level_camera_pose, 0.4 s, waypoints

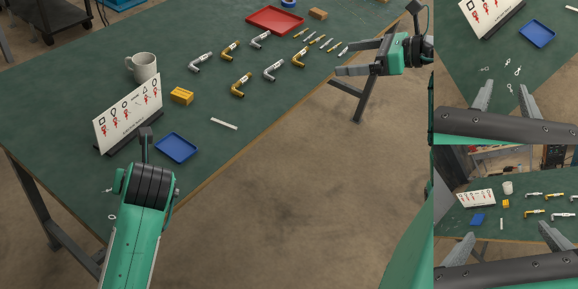R 316 479 769, -81 42 41, 46 2 89, 110. L -136 649 524, -21 75 63, 97 24 3, 44. Camera 761, 3 71 71, 100 -4 0
R579620442419542541546502589110 L466662381479575563597524503044

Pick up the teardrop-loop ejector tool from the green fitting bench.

L467679397494580560600500510044
